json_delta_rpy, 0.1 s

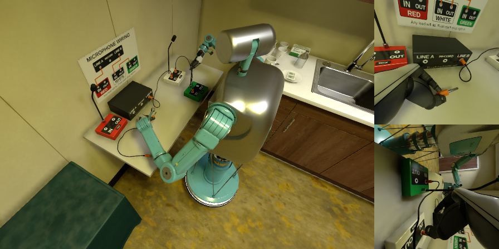R 479 -401 132, 56 32 -77, -41 91 8, 23, tips 15 20 124, 15 73 126, 6 44 74. L 486 115 56, -15 -73 -67, -97 -3 25, 3, tips 17 -34 124, 16 -58 126, 6 -45 63. Base. Camera -10 675 960, 25 -55 -80, -88 -47 6

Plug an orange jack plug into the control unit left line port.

{"left": {"position": {"x": 3.5, "y": 1.1, "z": 0.7}, "rotation": {"roll": -0.3, "pitch": 1.2, "yaw": 4.0}, "grip": 0.00}}
